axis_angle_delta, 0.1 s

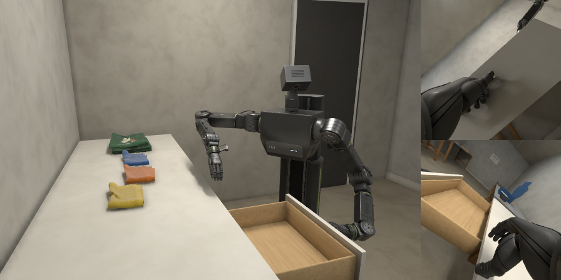R 407 -194 867, 14 15 -98, 66 72 21, 53, tips 13 7 105, 18 72 105, 3 73 105, -10 73 102, -24 75 92. L 306 263 673, 68 -53 -50, -40 31 -86, 0, tips 53 -81 67, 19 -58 82, 4 -59 87, -10 -57 83, -27 -57 75. Base. Camera 1438 599 1372, -75 -61 -24, -63 78 -2

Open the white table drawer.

right position: -0.2 0.0 0.1; rotation: -0.46 -0.89 -0.06 0.1; gripper: 5.4; thumb: 0.0 0.0 0.0; index: 0.0 0.0 0.0; middle: 0.0 0.0 0.0; ring: 0.0 0.0 0.0; little: 0.0 0.0 0.0
left position: 0.0 -0.1 0.1; rotation: -0.19 -0.77 0.61 0.8; thumb: -0.1 0.0 0.1; index: 0.0 0.0 0.0; middle: 0.0 0.0 0.0; ring: 0.0 0.0 0.0; little: 0.1 0.3 -0.2
base: 0.0 0.0 0.0
